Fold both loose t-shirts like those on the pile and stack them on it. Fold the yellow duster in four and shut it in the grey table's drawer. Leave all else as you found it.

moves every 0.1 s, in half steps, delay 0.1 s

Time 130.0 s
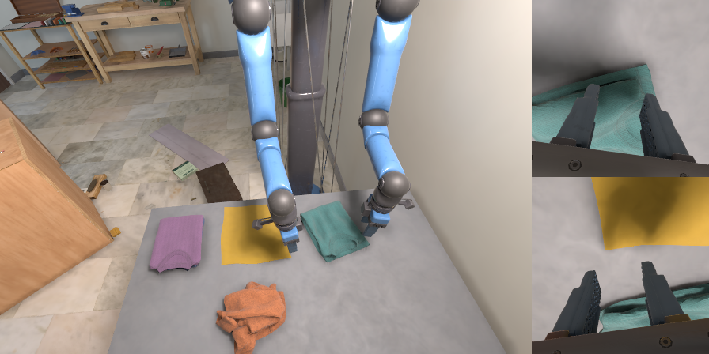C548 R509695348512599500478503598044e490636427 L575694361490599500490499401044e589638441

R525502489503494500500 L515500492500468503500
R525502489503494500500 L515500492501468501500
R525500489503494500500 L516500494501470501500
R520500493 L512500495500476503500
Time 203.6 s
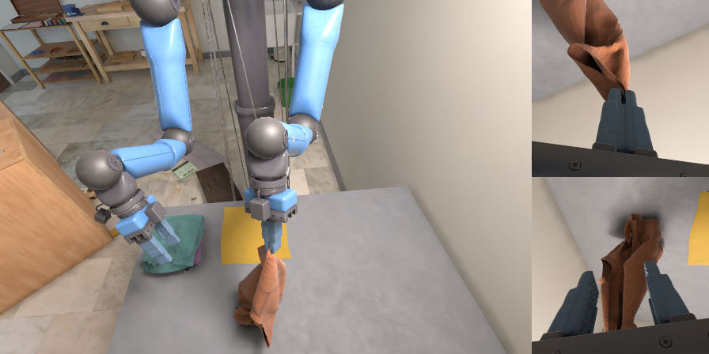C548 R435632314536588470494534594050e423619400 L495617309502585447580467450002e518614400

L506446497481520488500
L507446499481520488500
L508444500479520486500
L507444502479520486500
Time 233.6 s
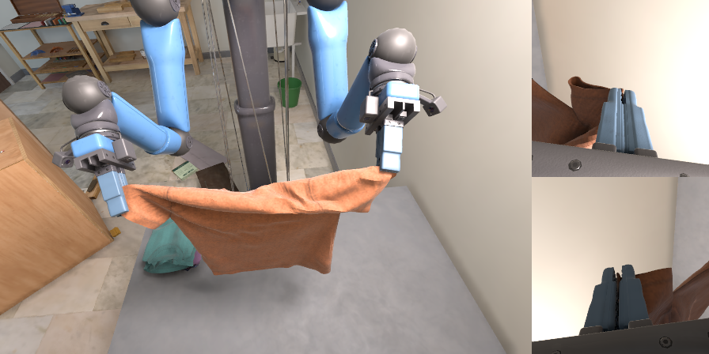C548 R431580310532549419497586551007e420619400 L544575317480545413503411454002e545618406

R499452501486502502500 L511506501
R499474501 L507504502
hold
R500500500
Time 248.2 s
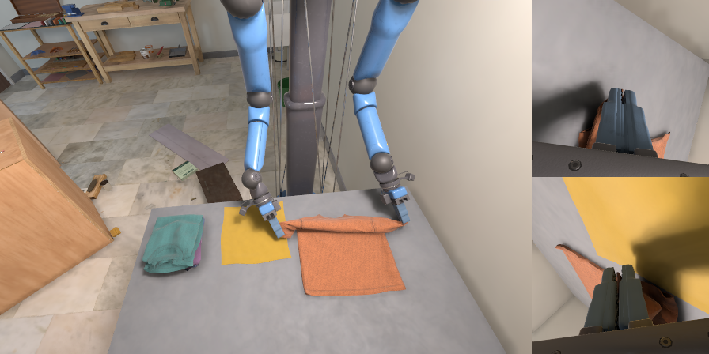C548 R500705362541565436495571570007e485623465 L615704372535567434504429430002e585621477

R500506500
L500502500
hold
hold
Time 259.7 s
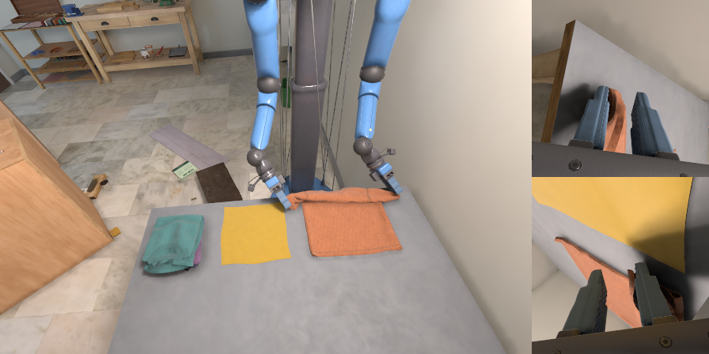C548 R508703394551562440496571571032e494624495 L621704408558560444504430429026e603624504

L501498501
hold
hold
L499500501
hold
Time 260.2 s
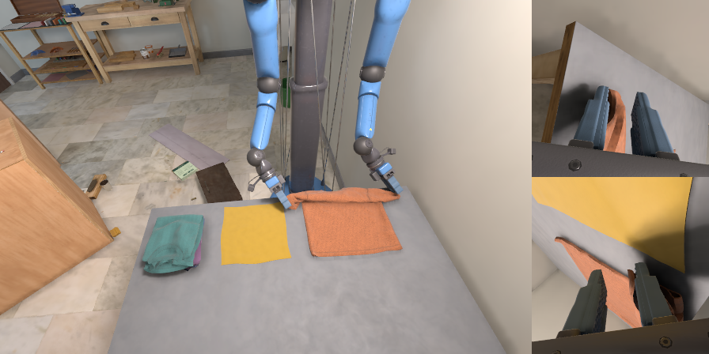C548 R508703394551562440496571571032e494624495 L621704408558560444504430429026e603623505

hold
hold
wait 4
R477494502503504500500 L489486515500500500503
R455488503507510499500 L479472530
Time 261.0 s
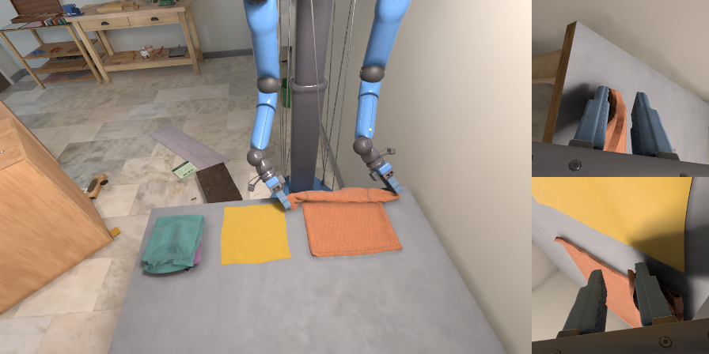C548 R507703394550563440497570571032e495624495 L620703409558560444504430429026e604623506

R452480503511516498500 L473460533500496503500
R459474502514522495500 L472454525500492506500
R476468497516524497500 L477456510501488513500
R492466494516526497500 L485462495502482517500
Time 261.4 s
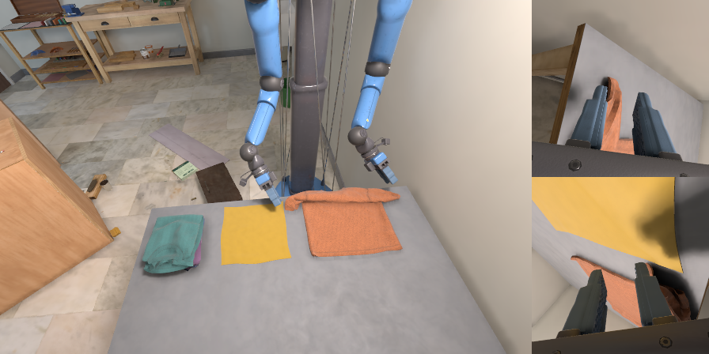C548 R498697395543568440510562578032e497623498 L614693415558563448511430429029e610621510

R500462492517526495500 L491466484503480519500
R502458487517526495500 L491466478502480520500
R504456486517526495500 L491468475500478518500
R505456488516526494500 L493468474502478517500
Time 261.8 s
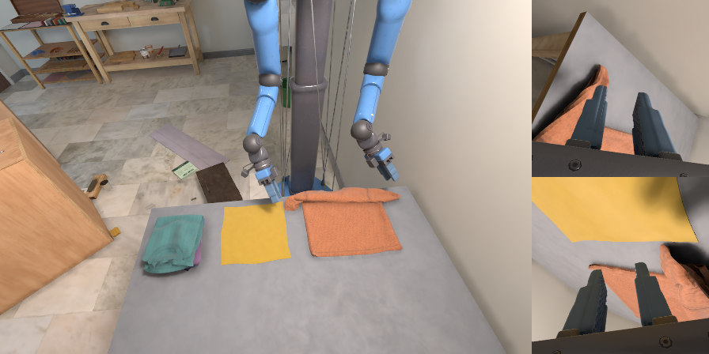C548 R498688392533574442528551581032e495622501 L612686410555571457532434432029e606622507

R505456485516526494500 L493468471503480519500
R507456483517526495500 L493468471503480519500
R508458482517526495500 L492466470502478520500
R510460481519526494500 L489464467502478520500
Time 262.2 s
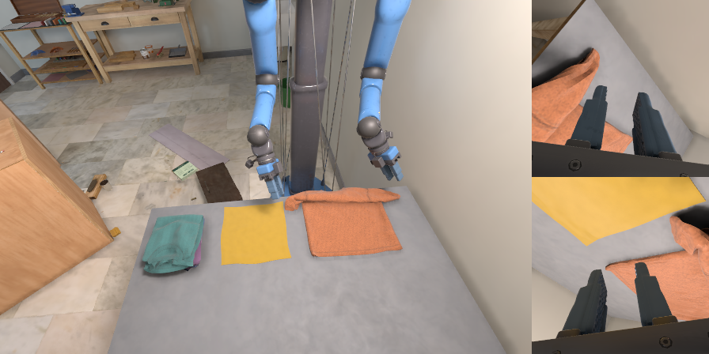C548 R500679389525581446545540580032e492623500 L610679404550580467552442438029e602624500

R514460477519526494500 L489462464502478520500
R520460474517526495500 L489460458502478520500
R524458470516526494500 L490460456505478520500
R527460467517526495500 L490460453503478521500
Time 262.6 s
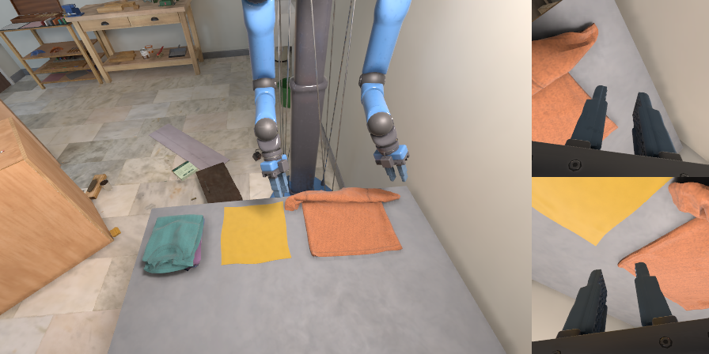C548 R504670384518586453562527573032e489625491 L608670395542588476570452447029e598626487

R529460466517526495500 L488460451502476520500
R530462465517526495500 L490460450502476520500
R530464462517526495500 L490462450503478521500
R530466462517526495500 L490466450503478521500
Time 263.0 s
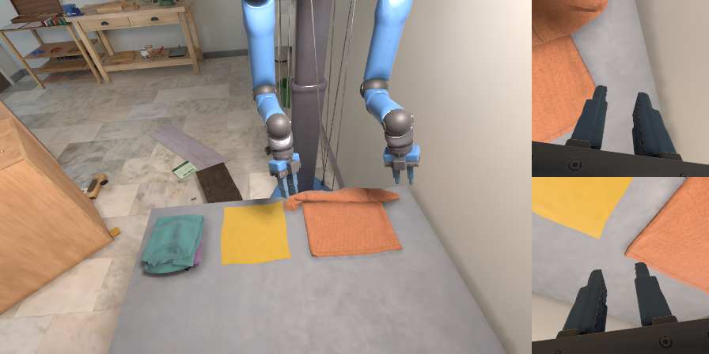C548 R510662376512592461577516562032e490626475 L606662384531594484585465460029e596625471

R527470465519526494500 L493470450502478520500
R527474465519526494500 L495472453502478520500
R525476464517526495500 L494474454503480519500
R525476464517524495500 L494476454502480517500
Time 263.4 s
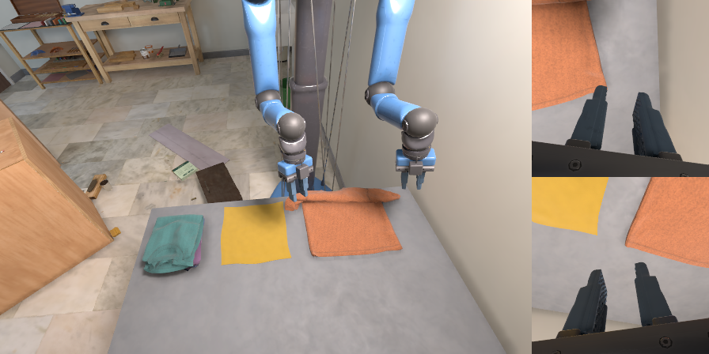C548 R516656368508596472588506547032e494624458 L604656374518598490595480475029e596622456

R523478463516524494500 L495478456502480517500
R523478463516526494500 L497478455502480520500
R523480463517526495500 L497480455500480518500
R523480460517526495500 L497482455502480517500
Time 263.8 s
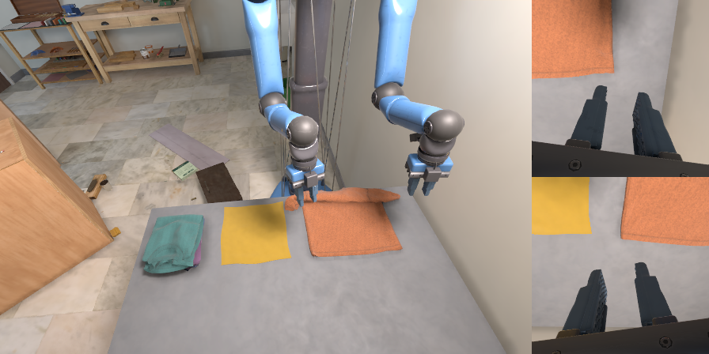C548 R522651360508598483596497529032e498619443 L603651363506600493599493490029e598617444

R524482457517526495500 L497484455502482517500
R523486460516524497500 L497484457500482518500
R517490468513520496500 L496488466501484516500
R513492478509514498500 L499492474501488510500
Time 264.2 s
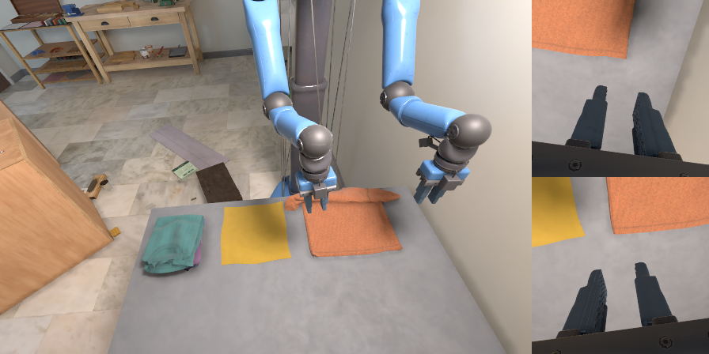C548 R527648350509599495599492509032e502612429 L603648353493600495600507505029e601611434

R506494489503508497500 L499496487
hold
R499498501500500500500 L499498501499500501500
hold
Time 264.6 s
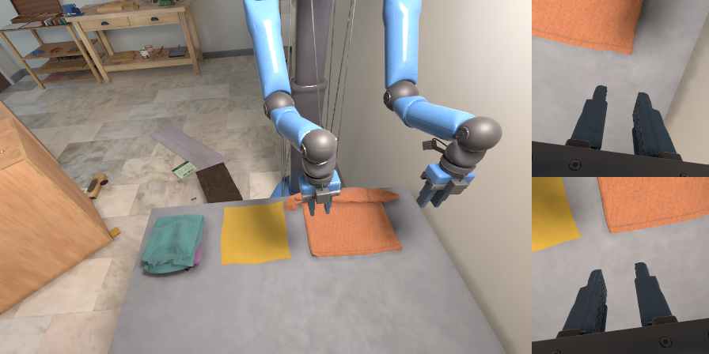C548 R527648350509599496599491506032e503610427 L603648352492600494599508506029e601610432

hold
hold
R500506500 L500504500
R500514500e500516500 L500514503e500514500
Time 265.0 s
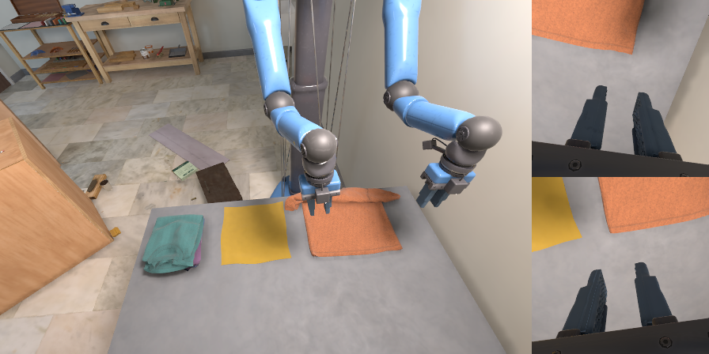C548 R527648349509599496599491507032e503610427 L603648352492599494599509506029e601610433

R499524501e500528500 L500524503e500528500
R499534501e500538500 L500534500e499536499
R500542500e499540501 L500542497e499538499
R500550500e500542503 L500552500e499542501
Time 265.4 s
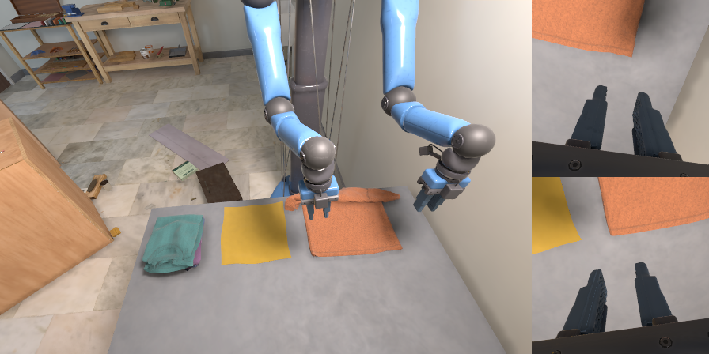C548 R527656350509599496599491507032e503618427 L603656352492600494599508506029e601618433

R500546500e499542501 L500546500e499542501
R500542500e500542500 L500542500e500542500
R500540500e500542500 L500538500e500542500
R501540501e500542500 L500540503e500542500
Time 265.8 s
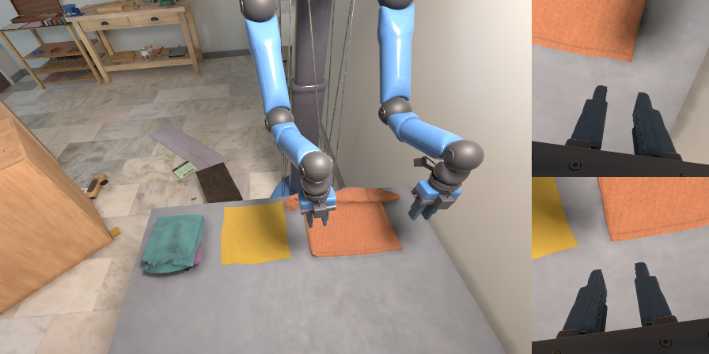C548 R527666349509599496599491507032e503627427 L603666352492600494599509506029e601627433

R501540501e500542500 L500540503e500540500
R500538500e500540500 L500538500e500540500
R500540500e500540500 L500540500e499540499
R500538500e500540500 L500538500e499540499
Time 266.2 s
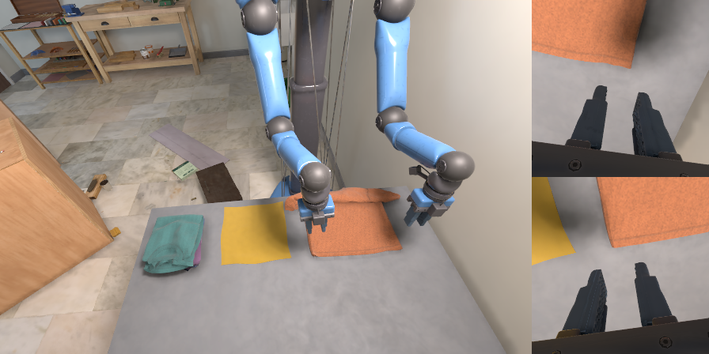C548 R527675349509599496599491507032e503636427 L603675352492600494599509506029e601636433

R499540501e500540500 L500540500e499540499
R500540500e500540500 L500540500e500540500
R500538500e500540500 L500538500e499540499
R500538500e500542500 L500540500e500540500
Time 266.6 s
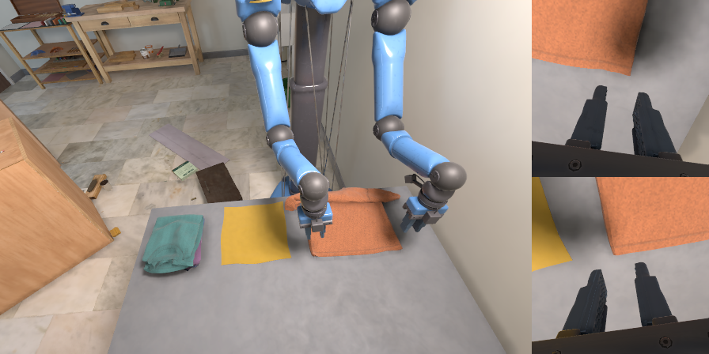C548 R527684349509599496599491507032e503645427 L603684352492600494599508506029e601645433

R500538500e500542500 L500538500e500540500
R500540500e500542500 L499538501e500540500
R500540500e500542500 L500540500e500540500
R499540501e500542500 L500540500e500540500
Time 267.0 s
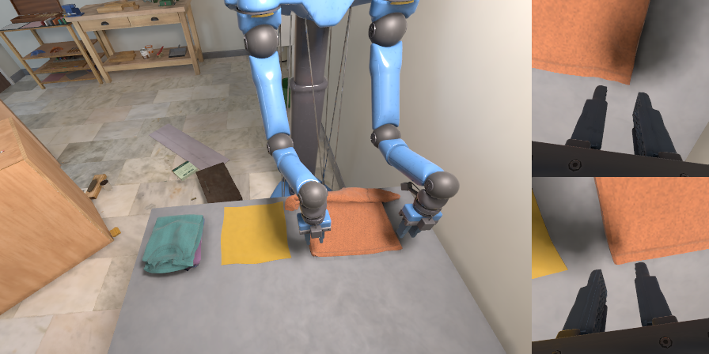C548 R527693349509599496599491507032e503654427 L603693352492600494599509506029e601654433

R499538501e500542500 L501538501e500540500
R500534500e500540500 L500534500e499540499
R501526501e500536497 L500526500e500536497
R501514501e501522499 L500514500e500522497
